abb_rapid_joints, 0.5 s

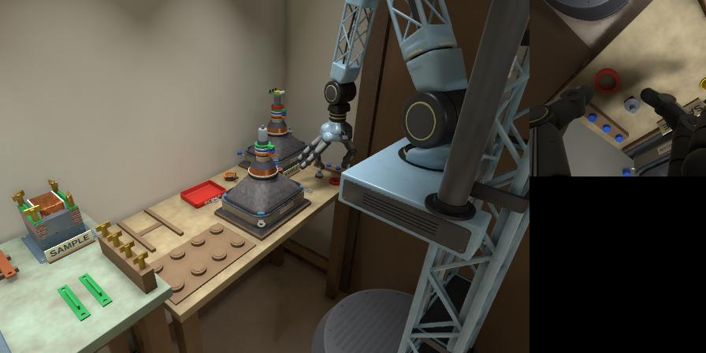R joints 22 29 3 140 -8 11 -62, 443 -132 77, -1 1 -100, 64 77 0, 63, tips 0 -44 176, 30 123 159, 0 42 178, -30 125 157. Torso joints 478. Camera -208 834 646, 64 -60 -48, -69 -73 -1
MoveAbsJ [22.3,29.2,3.4,140.3,-7.6,11.1,-62.1], vmax, fine, tool0;
g_MoveTo 62.6;
Set_thumb [0.0,-44.1,175.5];
Set_index [30.3,122.8,158.7];
Set_middle [0.0,41.8,178.0];
Set_ring [-30.3,124.7,156.8];
Set_torso [477.8];

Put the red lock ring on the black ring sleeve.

MoveAbsJ [24.0,34.6,2.3,139.3,-11.8,6.3,-66.1], vmax, fine, tool0;
g_MoveTo 63.3;
Set_thumb [0.0,-44.4,175.6];
Set_index [30.3,125.3,156.3];
Set_middle [0.0,42.5,178.0];
Set_ring [-30.3,124.2,157.3];
